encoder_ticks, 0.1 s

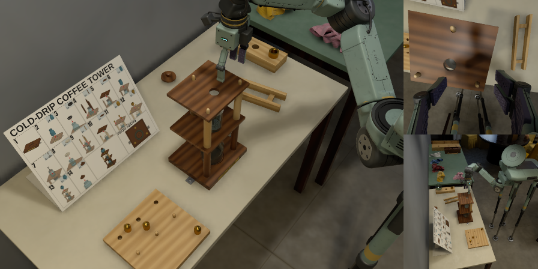R joints 41 120 -65 92 -57 110 54, 652 112 384, 1 1 -100, 17 -98 -1, 82. Torso joints 615. Base. Camera 158 802 1156, 40 -47 -78, -76 -65 0
2510,3412,1308,3092,1395,3298,2661,82,615,0,0,2048

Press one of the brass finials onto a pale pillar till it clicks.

2510,3413,1308,3093,1395,3298,2662,82,615,-4,16,2040
